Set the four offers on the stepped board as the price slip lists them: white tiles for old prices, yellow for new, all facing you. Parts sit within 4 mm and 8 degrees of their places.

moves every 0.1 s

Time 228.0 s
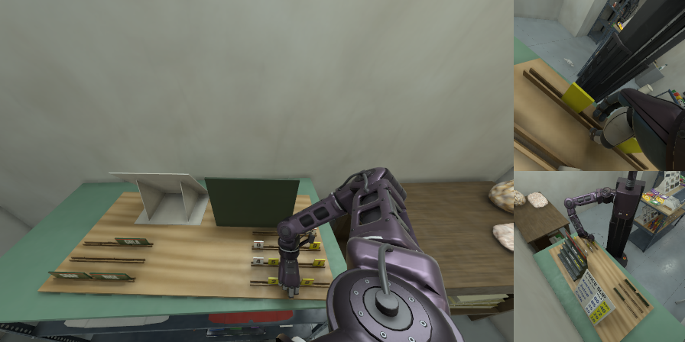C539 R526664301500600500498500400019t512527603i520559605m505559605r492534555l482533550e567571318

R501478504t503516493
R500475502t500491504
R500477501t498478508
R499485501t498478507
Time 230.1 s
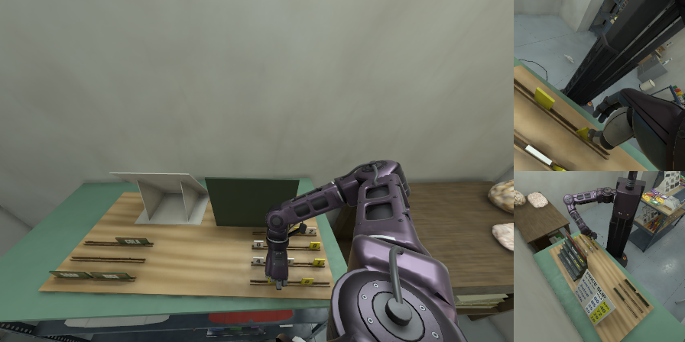C539 R514647302500600509497509400019t513525604i520556605m505556605r492534555l482533550e567566320

R490509498502500500500t500499501i500499500m500499500r500500501l500500501
Rt500500501i500499500m500498500r500500501l500500501
R500504499t500496501i501501501m500501501
hold
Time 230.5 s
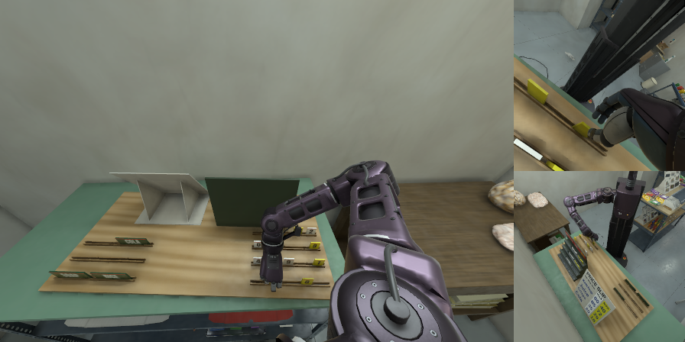C539 R512649301500599510497510401015t513526604i520554605m505554605r492534555l482533550e564568321

hold
hold
R499507501
R499515502
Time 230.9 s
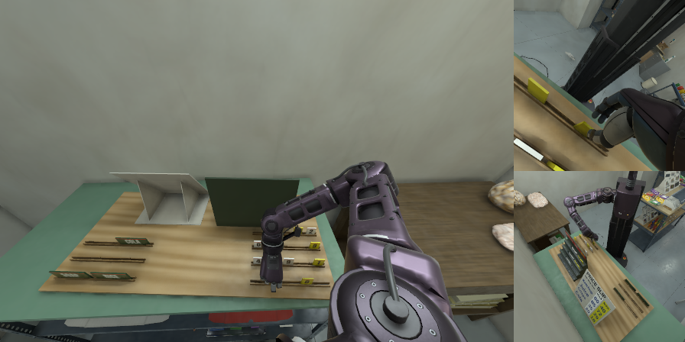C539 R512651302500599510497510401018t513524604i520555606m505555605r492534555l482533550e564568321

R499519501
R499517500
R499510500
R500504499
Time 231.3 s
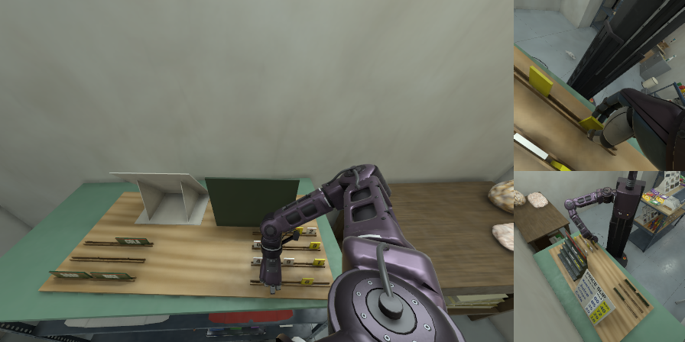C539 R512657302500599510497510401018t513524604i520555606m505555605r492534555l482533550e561571322

hold
Rt500505500i500493500m500495500
hold
Ri499493499m500495500
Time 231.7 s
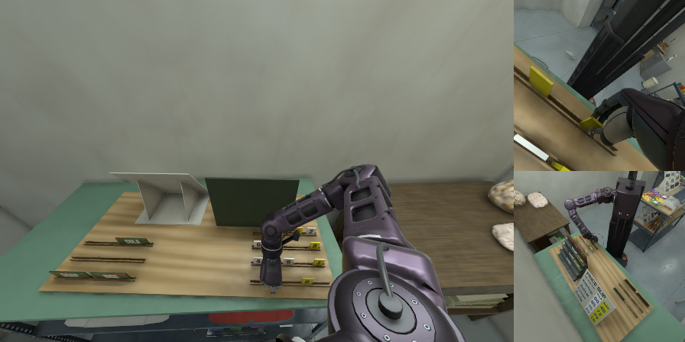C539 R512657302500599510497510401010t513528604i521550606m505551605r492534555l482533550e561571322

Rt500504500i499493499m500495500
Rt500504500i500494500m500495500
Rt500504500m500494500
R499498499t500501500i500498500
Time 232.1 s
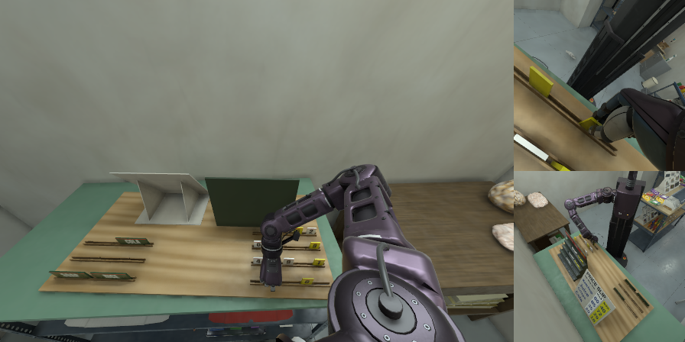C539 R512657302500599510497510401002t513530605i521544606m505545606r492534555l482533550e561571322

R499493500t500505498i499496498m500499498
R499485500t501510496i498494497m500498497r500500498l500500498
R499475499t501511496l501500498
R499469498m500496499r500500497
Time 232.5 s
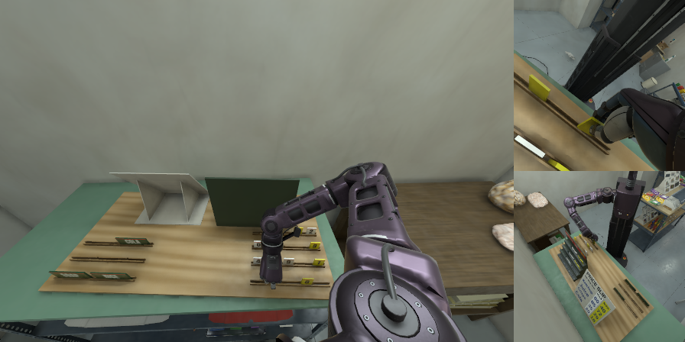C539 R512650302500599511497511401000t512532604i520543605m505546605r492534553l482533548e563569321

R500471499l501500498
R500478500m499495498r500500498
R499488499r500500498l500500498
R499495499
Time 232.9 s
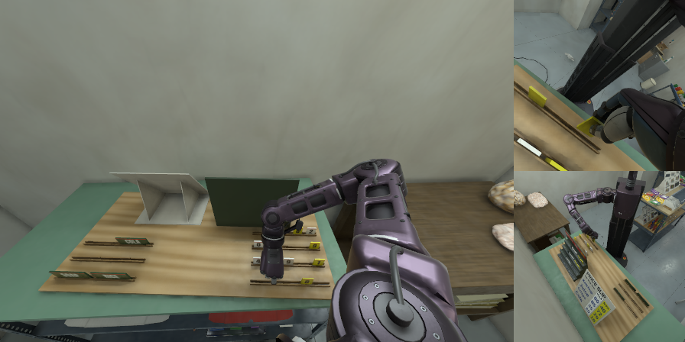C539 R512642302500599511497511401000t512532604i520544605m505545605r492534551l482533546e567565320

Ri498494498r500500498l500500498
hold
hold
R497492502500503499500r500501498l500501499
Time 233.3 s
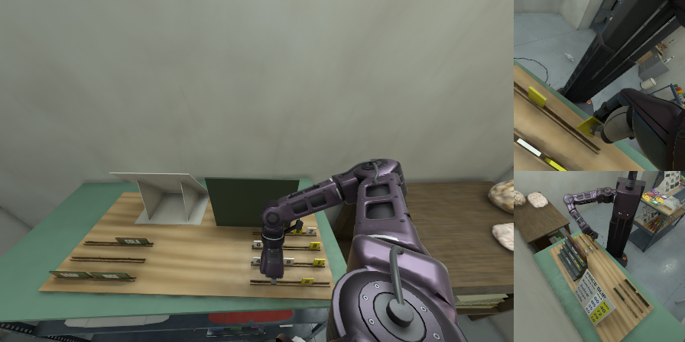C539 R512642302500599510497510401000t512532604i520544606m505545605r492534549l482533545e567565320

R495483504501508499500
R490476509501516497500e504488499
R487473513501523496500
R483470519500529494500t502509497r500501499l500501499
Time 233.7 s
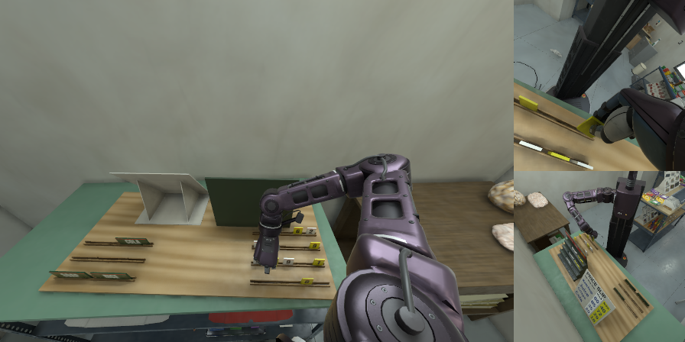C539 R508633306507599511474512404000t512532604i520544606m505545605r492534548l482534544e568562320

R481468522499533494500
R479468523498535494500
R479468524498536494500
R480467525497536494500
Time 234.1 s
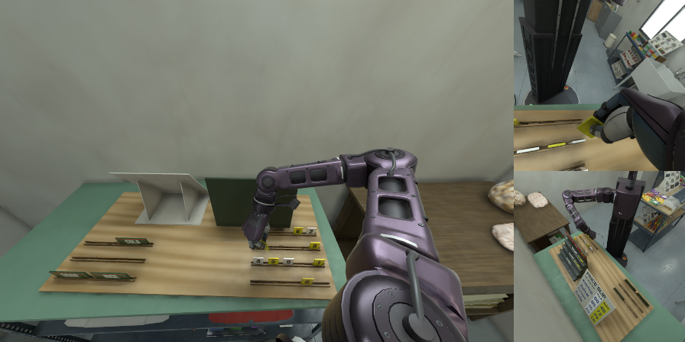C539 R501620315519598502434514426000t513532604i520544606m505545605r492535547l482535543e568558320

R480465527496536495500
R480463529495535497500
R481461530494535498500e497487501
R481459532494536499500e498487501
